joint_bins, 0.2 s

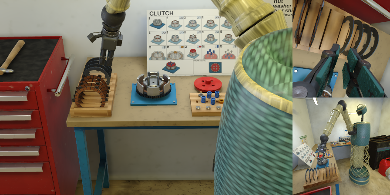R joints 136 16 -25 98 16 -14 -64, 762 -623 174, 31 -22 -93, 33 -89 32, 18. Torso joints 725. Base. Camera 103 688 895, 30 -80 -53, -94 -34 -3

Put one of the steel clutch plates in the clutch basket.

114 125 125 95 128 77 139 41 128 128 128 128
